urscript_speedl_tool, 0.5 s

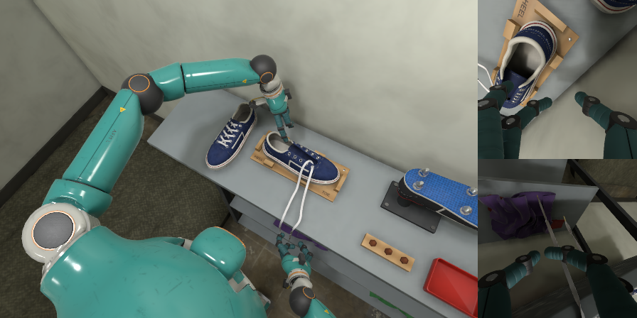R 73 999 152, -3 67 74, -92 -31 25, 31, tips 0 -33 146, 12 -8 133, -12 37 146. L 73 782 502, 31 95 -4, 1 4 100, 59, tips 0 34 145, 12 -70 148, -12 -15 146. Base. Camera 1693, -9 90 42, 99 10 0

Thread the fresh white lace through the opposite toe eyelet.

speedl(in_tool([-0.020, 0.031, 0.047, 0.03, 0.04, -0.03]), a=5) # right
rq_move(192) # right
set_thumb([0.000, 0.000, 0.000]) # right
set_index([0.000, 0.000, 0.000]) # right
set_middle([0.000, 0.000, 0.000]) # right
speedl(in_tool([0.000, 0.000, 0.000, 0.00, 0.00, 0.00]), a=5) # left
rq_move(135) # left
set_thumb([0.000, 0.000, 0.000]) # left
set_index([0.000, 0.000, 0.000]) # left
set_middle([0.000, 0.000, 0.000]) # left
set_base([0.000, 0.000, 0.000])
